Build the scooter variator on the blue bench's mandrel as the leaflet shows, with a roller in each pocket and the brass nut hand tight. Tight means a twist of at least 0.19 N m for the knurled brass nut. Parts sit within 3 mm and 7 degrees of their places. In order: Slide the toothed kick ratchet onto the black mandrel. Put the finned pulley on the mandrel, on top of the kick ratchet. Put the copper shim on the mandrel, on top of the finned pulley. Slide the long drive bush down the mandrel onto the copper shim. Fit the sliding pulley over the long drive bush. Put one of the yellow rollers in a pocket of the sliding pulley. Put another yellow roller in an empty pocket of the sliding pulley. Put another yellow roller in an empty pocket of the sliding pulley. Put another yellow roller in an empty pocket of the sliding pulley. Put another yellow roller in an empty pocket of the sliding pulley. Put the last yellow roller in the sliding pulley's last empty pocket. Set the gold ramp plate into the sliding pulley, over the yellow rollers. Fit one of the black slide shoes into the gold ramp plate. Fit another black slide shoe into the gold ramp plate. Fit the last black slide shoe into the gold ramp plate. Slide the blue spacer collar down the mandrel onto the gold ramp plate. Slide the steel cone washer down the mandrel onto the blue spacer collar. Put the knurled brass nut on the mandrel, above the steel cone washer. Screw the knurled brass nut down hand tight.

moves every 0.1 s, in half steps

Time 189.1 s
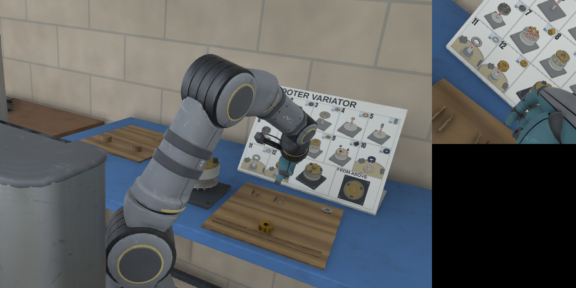C519 R557598464483598507546501589020t514517591i514562591m505536562e506525379

R654542475503460503500
R654542475503460503500
R640540477503464503500
R619536478502470501500
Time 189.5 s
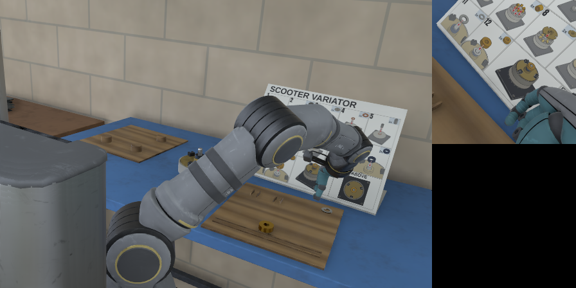C519 R579603461480598505526501596020t514517591i514562591m505536562e527539380

R585526484502480501500
R550516489
hold
hold
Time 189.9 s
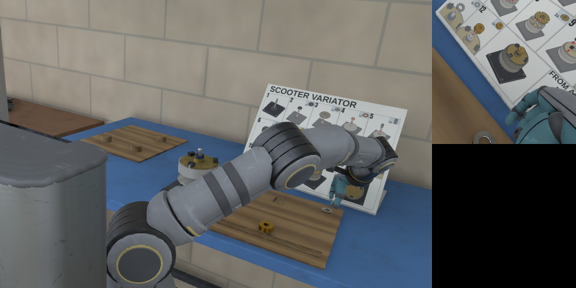C519 R588606459479598504520500598020t514517591i514562591m505536562e535549382

hold
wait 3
R497498501
hold
hold
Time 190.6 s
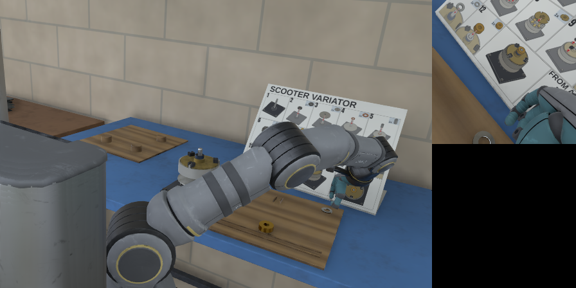C519 R588606459479598504520500598020t514517591i514562591m505536562e535549382

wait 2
R495514503
R492530504
R491540503
R491540501
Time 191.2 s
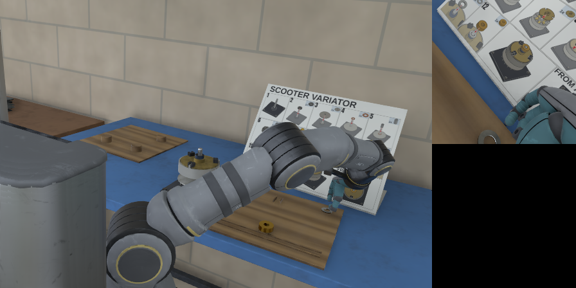C519 R587609459479598504520500598020t514517591i514562591m505536562e535549382

R493530502
hold
hold
hold
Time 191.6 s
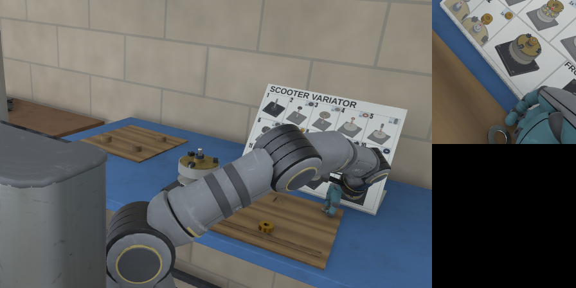C519 R586613459479598504520500598020t514517590i514562591m505536562e535550382

hold
Rt501505500i501495500
hold
Rt500504500
R500500500t500502500i500495500
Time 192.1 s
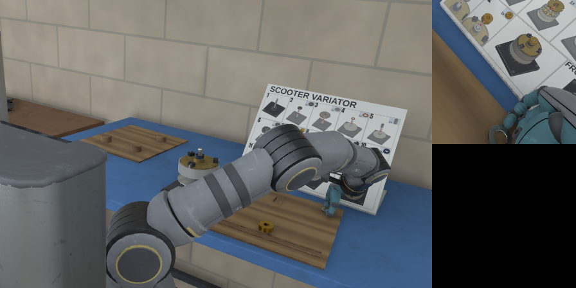C519 R586613460479598504520500598013t514521590i515557591m505536562e535550382

Ri500495500
Rt500498500i500499500
Rt500501499i501498499m500500499
Rt500503498i501497498m500500497
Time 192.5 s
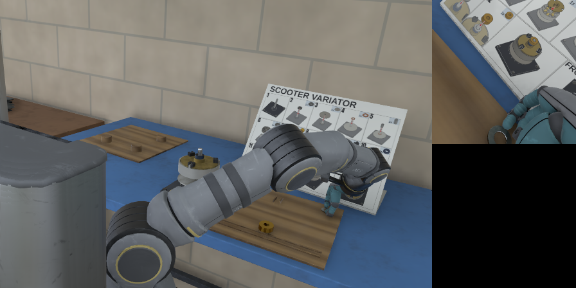C519 R586613460479598504520500598013t514520590i515556591m505536562e535550382

Rt500504499i500496499
Rt500504499i500495499m500500497
R497492501500498500500t500505499i501494498m500500497
R491476503500496500500t500504498
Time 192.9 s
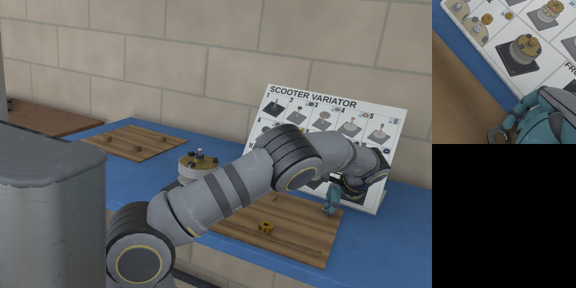C519 R586613459479598504520500598013t514521591i515556592m505536558e535550382

R473464506500492500500i501495498m500500497
R449458508500486500500t500502499i500497499
R429460512500480500500m500501498
R415464514500478500500m500501500
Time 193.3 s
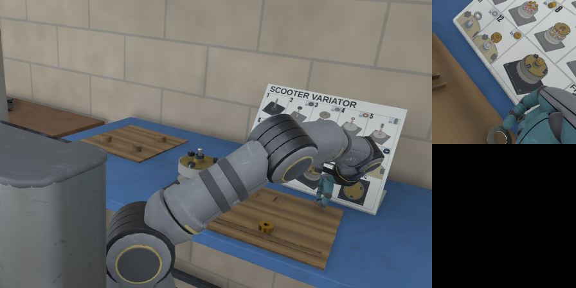C519 R579607461479598503513500599013t515521591i514556592m505537555e532546381

R411466515500476500500
R408464516499476502500t500503498i501495498
R408464516499476502500t500504498m500500499
R406464517499476502500i501494498m500500498
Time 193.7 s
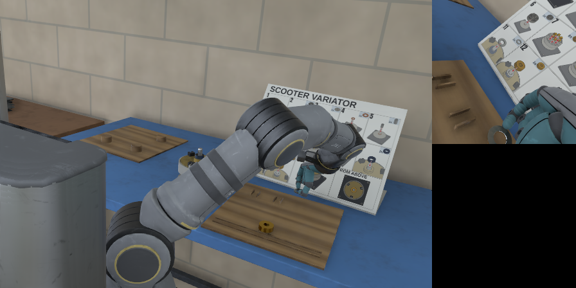C519 R567602463479598501502500600013t515521591i514556592m505537556e528540380

R406466515500474500500t500505498i501493497
R406466515500474500500t500506498m500500498
R408466516499474502500
R408466516499476502500
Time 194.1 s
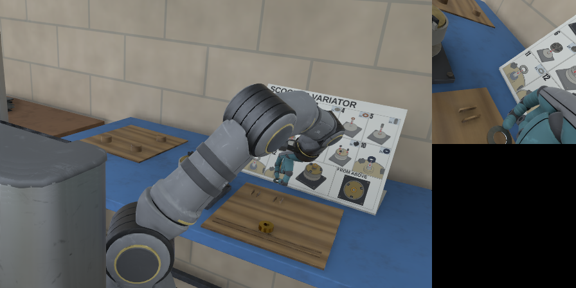C519 R551596465479598498487500599013t515521591i514556592m505537553e522535379

R408466516499476502500
R408466516500476500500t500504498i501495498
R408464516500476500500t500502499i501496499m500500501
R408464516500476500500m500500502e475484500
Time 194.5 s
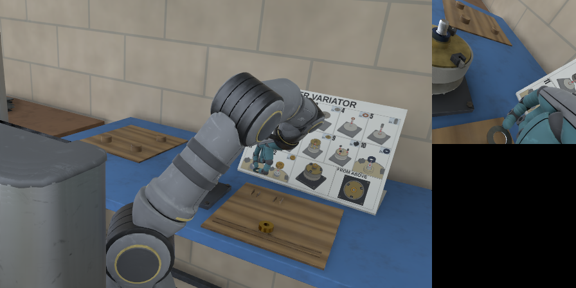C519 R537591468480598495475500597013t515521591i515556592m505537553e517531380

R408464516499476502500e477486501
R408466516499476502500m500500502
R408466516499474502500i500496498
R408466518499474502500
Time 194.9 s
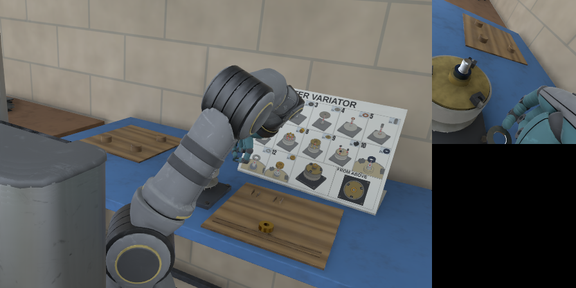C519 R523586470480598492463500593013t515521591i514556592m505537555e514529380

R408466516499474502500
R408464516500476500500
R408466516500476500500
R411466515500476500500
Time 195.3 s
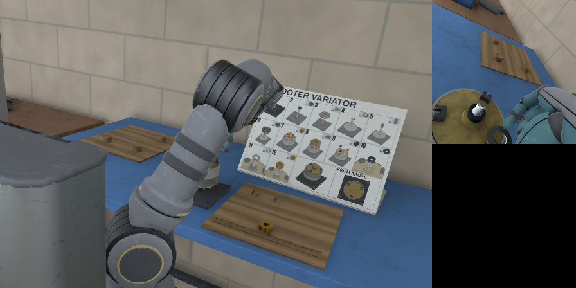C519 R509581473481598490452500587013t515521591i514556592m505537556e510527382

R424478513501480503500
R442496508501484503500
R465508505
hold
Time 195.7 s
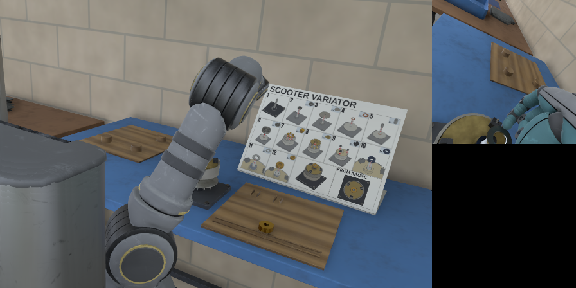C519 R501580474482598489445499583013t515521591i514556592m505537556e508527383

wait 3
R502500501
hold
R504500501
hold
R504500501
hold
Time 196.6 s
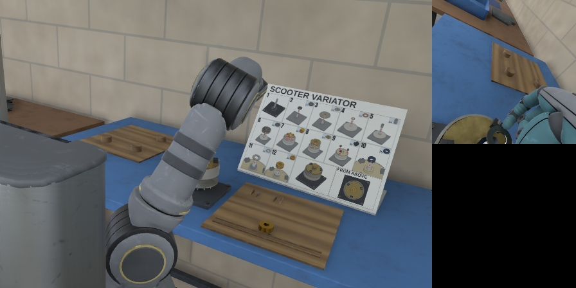C519 R500581474481598489444499583013t515521591i514556592m505537556e509527384

hold
R502504501497500503500
R502508501491500508500
R502510501490500511500
R500510500490500511500
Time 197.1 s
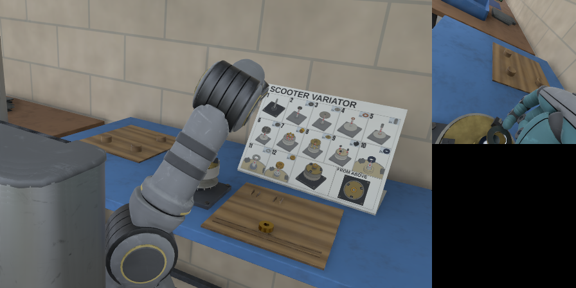C519 R501582474479597486444500583013t515521591i514556592m505537556e510528385

R500518500
R500526500
R500532500
R500528500
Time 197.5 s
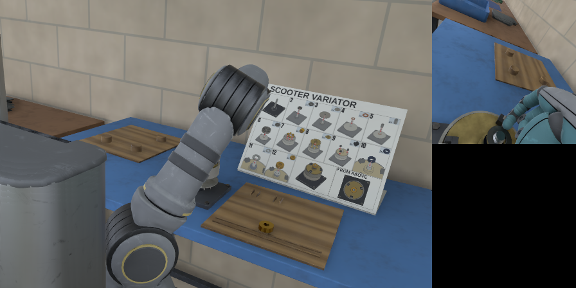C519 R500585474475595483444500583013t515521591i514556592m505537556e512530386

R502518501t499502498
hold
hold
hold
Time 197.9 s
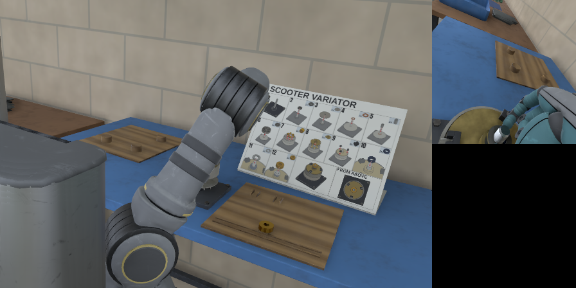C519 R500587474475595483444500583013t515521591i514556592m505537556e513530387

Rt499501499i500498499
Rt500500501i500499500
Rt500499500i500501500
Rt500498500i500502500
Rt500497500i500503500
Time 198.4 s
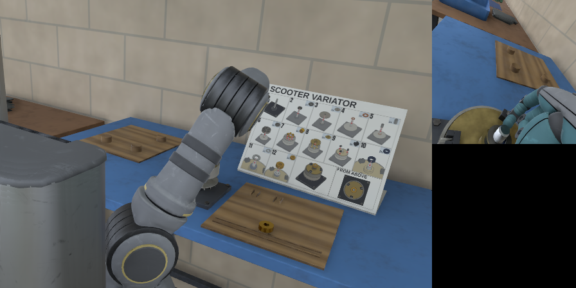C519 R500587474476596483444500583014t515520591i514557592m505537556e513530387

Rt499496500i499505500m500500501
R501500498t499496500i499506500m500499503
Ri499504500m500500504
Rm500500505
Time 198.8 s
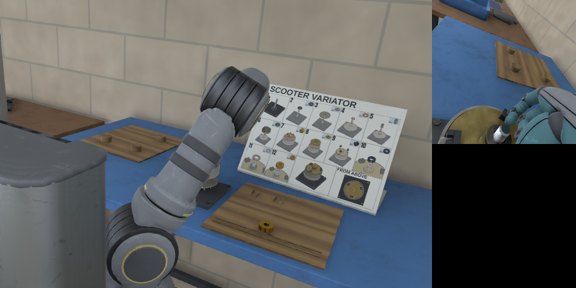C519 R500587474475595483444500583021t514516591i513563592m505537558e513530386

Rm500500504
R502492501
R505480504
R509470503
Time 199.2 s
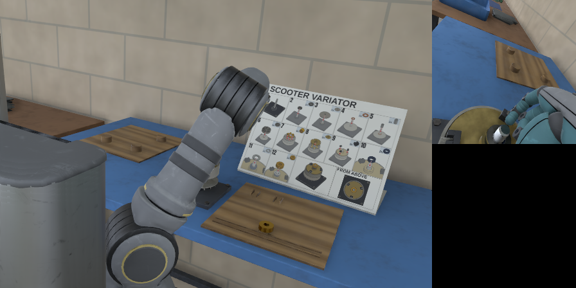C519 R501586474476596483444500583022t514515591i513563592m505537562e513530386

R514466503
R513470500
hold
hold
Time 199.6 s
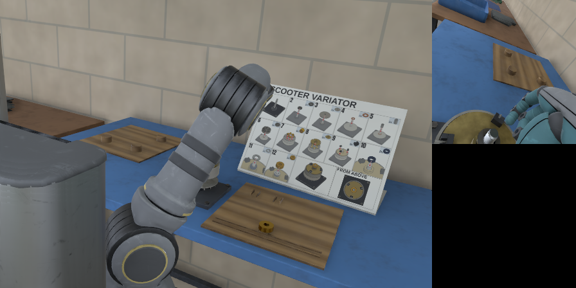C519 R502582474476596483444500583022t514515591i513563592m505537562e512530386

R502496501
hold
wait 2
Rt500500501i500501501m500500501
Rt500496506i500506507m500501510
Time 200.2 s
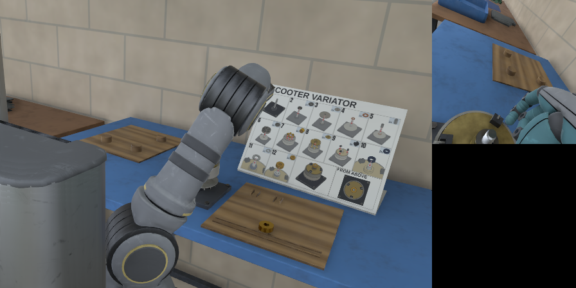C519 R502581474476595483444500583022t514515591i513563592m505537562e512530387

Rt501487513i501516513m499512530
Rt500479512i504522511m499531540
Rt501478506i506518505m500549532
Rt499486501i503508500m501538515
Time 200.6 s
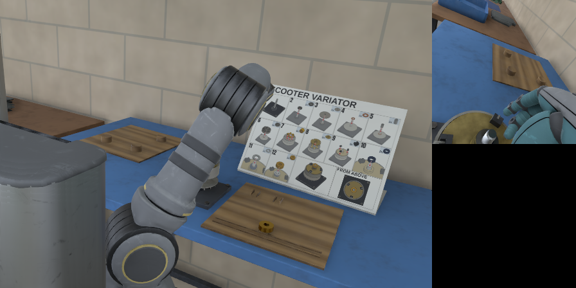C519 R502582474476595483444500583066t514496604i516586605m504563603e512530387

Rt499493499i504503499m501525502
Rm501511499
hold
R506488500t499506501i501495500m500493500
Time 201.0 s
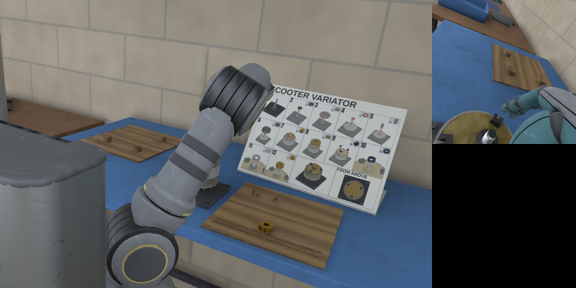C519 R502581474476595483444500583081t513489603i520586605m505589605e512530387

R515466501t499512501i500490500m500488500
R532460485501494498500t499512501i500491500m500488500
R554468457504484493500t500512500m500489500
R573490425508476488500t500511500i500493499m500490500
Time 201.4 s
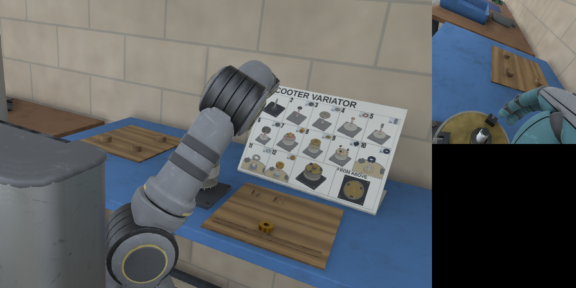C519 R506577473477596483443500582061t512502605i520576606m505575605e512530386

R585508404511470487500t500505500i500492500m500495500
R588524394513466485500t500505500i500497500m500496500
R586534392513466487500t500499500m500499500e506492443
R586544392513464487500t500504500i500500499m500497500
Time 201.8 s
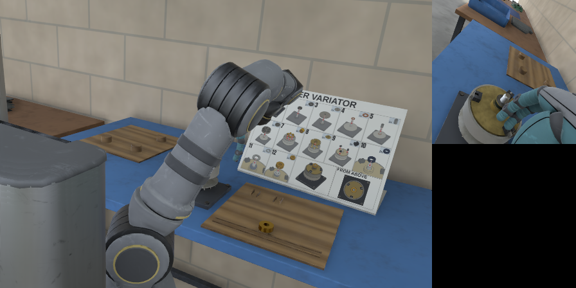C519 R519579458486598487430500572049t513509605i520571606m505569605e512528378

R586552394515464488500t500501500i500498500m500499500
R583558397515464488500t500502500i500499500m500498500
R582564399516464489500t500507499i500497500m500497499
R576568403515466488500t500501500i500499500m500499500
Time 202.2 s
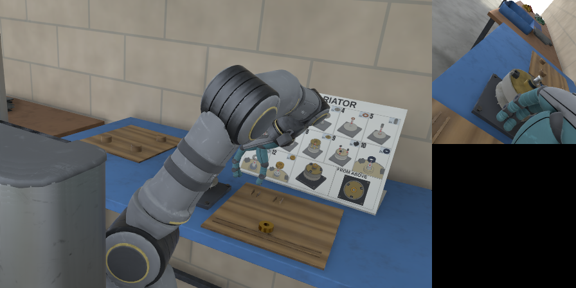C519 R530586445494599492420500560046t513510605i520569606m505567605e514528370

R571568412514470490500i500498500m500501500
R557566430511476493500
R539564454508484496500
R521552475
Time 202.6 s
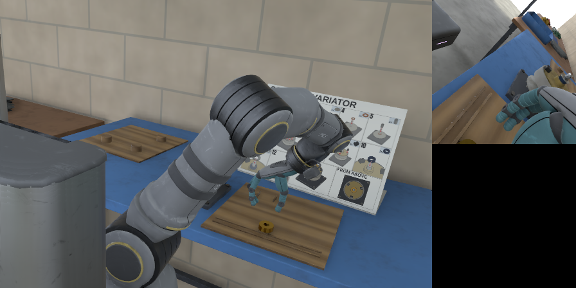C519 R541598431499600500411499546043t512512605i520567605m505567605e518530365

hold
hold
hold
hold
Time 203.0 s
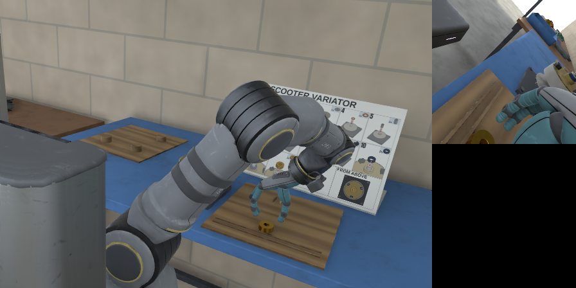C519 R542602430499600500410499544043t512511605i520567605m505568605e519531364

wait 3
R499500502
hold
hold
R497514501
R497528501
R497540501
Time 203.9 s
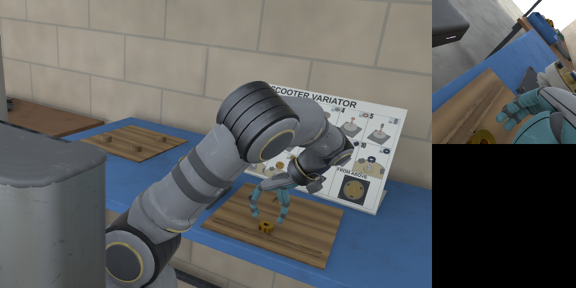C519 R542603430500600500410500544043t512511605i520567605m505568605e520532364

R500540500
R500530500
hold
hold
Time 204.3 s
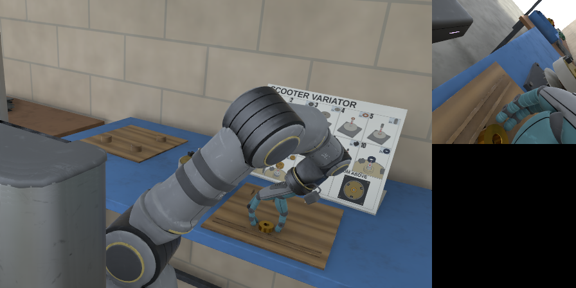C519 R542608430499600500410499544043t512511605i520567605m505568605e522533364

hold
hold
Rt500503500i500497500m500497500
Rt500505500i500495500m500495500
Ri500495500m500495500
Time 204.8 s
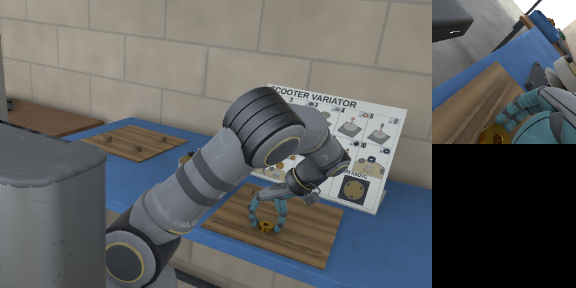C519 R542609430500600500410499544039t513513605i520565605m505565605e522533364

Rt500504500i500495500m500495500
Rt500504500i500494500m500495500
Rt500504500i500494500m500495500
Rt500505500i500494500m500495500
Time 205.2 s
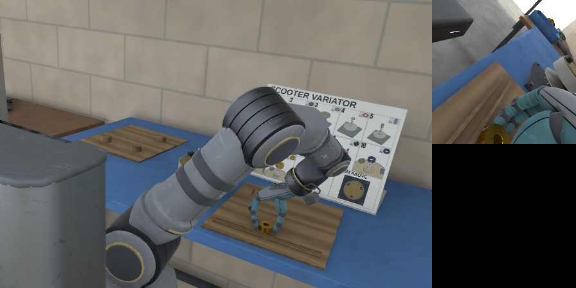C519 R542609430499600500410499544029t513517605i520559606m505559606e522533364

Rt500503499i500498499m500499499
Rt501508498i499497499m500497499
Rt501514497i499495498m500495498
R499496502t501514497i499494498m500494498
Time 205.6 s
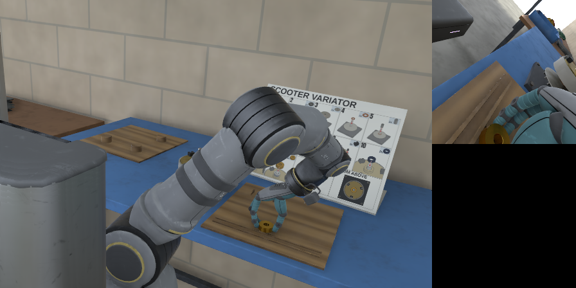C519 R542609430500600500410499544028t513518604i520558605m505559605e522533364

R492476510500498500500t501514497i499492498m500493498
R480452523500496500500
R458430545500492500500
R437416568500488500500
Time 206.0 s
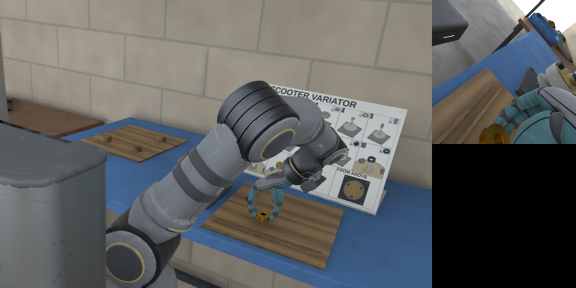C519 R539604433500600500410500543027t513518604i520558605m505558605e520532366

R419408585500484500500
R412408593500482500500
R407412598500482500500
R403418601500482500500
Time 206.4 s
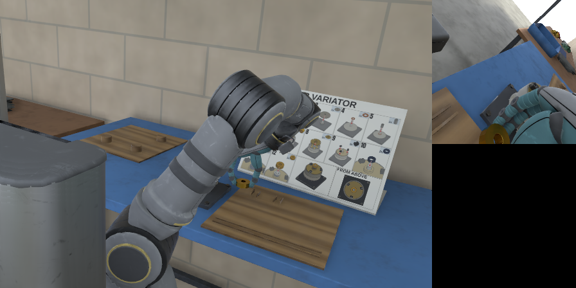C519 R525589448500600500406500534027t513518604i520558605m505558605e516529372

R400426604500482500500
R398432605501482503500
R397440607501482503500
R398450605501484503500
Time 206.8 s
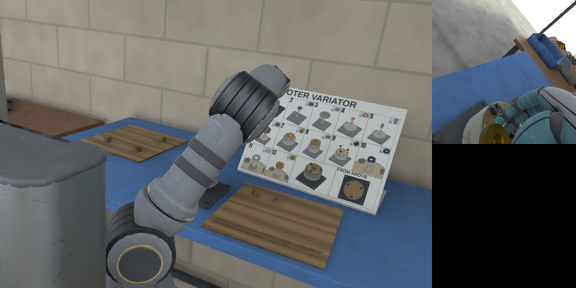C519 R510578463500600500403500525027t513518604i520558605m505558605e516531383

R416472588502486501500
R436492565502490501500
R465504537
hold
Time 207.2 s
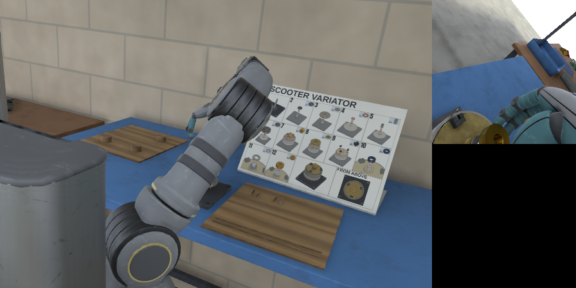C519 R501576473499600500402500520027t513518604i520558605m505558605e516535394

R494502506
hold
hold
hold
R500504500503500499500
